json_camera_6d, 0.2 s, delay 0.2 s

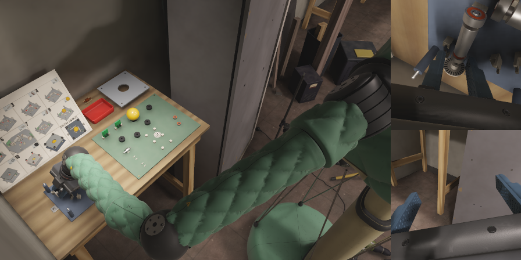R 513 122 1576, -98 -6 20, 12 -94 32, 110. L -511 229 1200, -53 63 57, 71 70 -12, 31. Base. Camera 1983, 3 -63 -78
{"right": {"position": [0.513, 0.122, 1.576], "rotation": [-0.168, -0.336, -0.927, 0.120, -0.940, 0.319], "gripper": 0.110}, "left": {"position": [-0.511, 0.229, 1.200], "rotation": [0.474, -0.341, 0.812, 0.707, 0.698, -0.119], "gripper": 0.031}, "base": [0.000, 0.000, 0.000]}

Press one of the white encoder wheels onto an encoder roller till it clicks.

{"right": {"position": [0.513, 0.122, 1.575], "rotation": [-0.168, -0.337, -0.927, 0.120, -0.940, 0.320], "gripper": 0.110}, "left": {"position": [-0.509, 0.229, 1.200], "rotation": [0.475, -0.341, 0.811, 0.707, 0.697, -0.120], "gripper": 0.028}, "base": [0.000, 0.000, 0.000]}
